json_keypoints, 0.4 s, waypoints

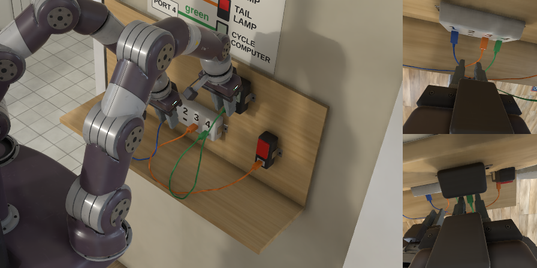R 526 -142 238, 32 0 -95, 1 -100 1, 25. L 474 -1 147, 33 0 -94, 0 -100 0, 25. Base. Camera -520 -880 1225, 60 47 -65, 65 -76 6
{"right": {"points": [488.1, -141.6, 352.2, 526.0, -119.4, 238.3, 526.4, -164.4, 238.5]}, "left": {"points": [434.0, -1.5, 260.5, 474.1, -23.9, 147.4, 474.0, 21.0, 147.4]}, "base": [0.0, 0.0, 0.000]}

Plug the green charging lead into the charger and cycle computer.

{"right": {"points": [442.4, -142.6, 387.0, 480.1, -120.2, 273.0, 480.6, -165.1, 273.2]}, "left": {"points": [414.2, -2.8, 278.3, 453.4, -24.5, 164.8, 453.3, 20.5, 165.1]}}
